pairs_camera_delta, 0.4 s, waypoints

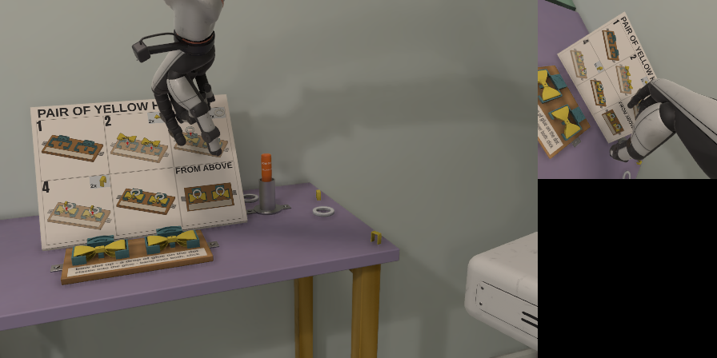R -137 -72 946, 27 86 43, -62 -18 76, 68, tips 22 6 177, 22 129 178, 8 62 105, -14 57 94, -30 55 84. Base. Camera 393, -3 -96 -29

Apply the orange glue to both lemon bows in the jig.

position x=+25 y=-86 z=+29 rotation rx=+2.1 ry=-14.1 rz=-4.5 grip=-23 thumb thumb_x=+0 thumb_y=+15 thumb_z=-3 index index_x=+0 index_y=-18 index_z=-5 middle middle_x=+0 middle_y=+0 middle_z=+0 ring ring_x=+0 ring_y=+0 ring_z=-1 little little_x=+0 little_y=+0 little_z=+0 | base forward=+0 left=+0 turn_left=+0.0
